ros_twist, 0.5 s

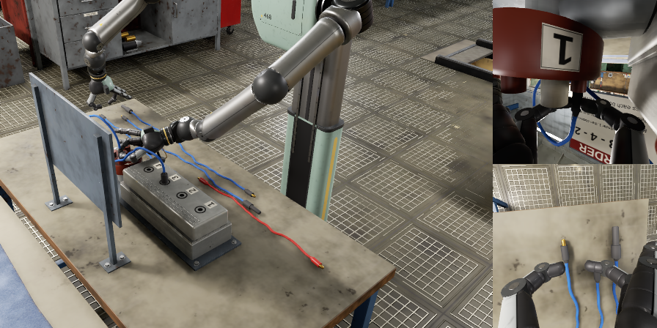R 496 -587 917, -17 -20 -96, -98 3 17, 27, tips 0 -23 129, 23 101 130, 0 21 131, -23 101 130. L 686 -131 988, 88 -40 -28, 41 91 -1, 8, tips 0 16 127, 23 -103 128, 0 -10 131, -23 -103 128. Base. Camera 1306 1122 1838, -58 -61 -54, -75 66 5

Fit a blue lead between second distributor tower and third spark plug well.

right_twist: {linear: {x: 0.000, y: 0.000, z: 0.000}, angular: {x: 0.00, y: 0.00, z: 0.00}}
right_gripper: {position: 0.027}
right_thumb: {thumb_x: 0.000, thumb_y: 0.000, thumb_z: 0.000}
right_index: {index_x: 0.000, index_y: 0.000, index_z: 0.000}
right_middle: {middle_x: 0.000, middle_y: 0.000, middle_z: 0.000}
right_ring: {ring_x: 0.000, ring_y: 0.000, ring_z: 0.000}
left_twist: {linear: {x: -0.015, y: 0.006, z: 0.003}, angular: {x: 0.00, y: 0.00, z: 0.00}}
left_gripper: {position: 0.026}
left_thumb: {thumb_x: 0.000, thumb_y: 0.030, thumb_z: 0.013}
left_index: {index_x: 0.000, index_y: 0.005, index_z: 0.005}
left_middle: {middle_x: 0.000, middle_y: -0.047, middle_z: 0.015}
left_ring: {ring_x: 0.000, ring_y: 0.002, ring_z: 0.002}
cmd_vel: {linear: {x: 0.000, y: 0.000}, angular: {z: 0.000}}
